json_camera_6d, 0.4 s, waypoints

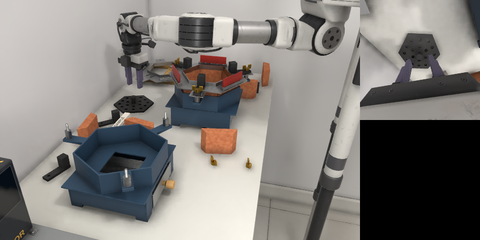R -169 -138 1248, 1 87 50, 78 31 -55, 44. Base. Camera 1369, 0 -87 -50
{"arm": {"position": [-0.169, -0.138, 1.248], "rotation": [0.628, -0.392, 0.672, 0.778, 0.309, -0.547], "gripper": 0.044}, "base": [0.000, 0.000, 0.000]}

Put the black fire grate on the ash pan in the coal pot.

{"arm": {"position": [-0.179, -0.089, 1.270], "rotation": [0.638, -0.389, 0.665, 0.770, 0.314, -0.556], "gripper": 0.044}, "base": [0.000, 0.000, 0.000]}
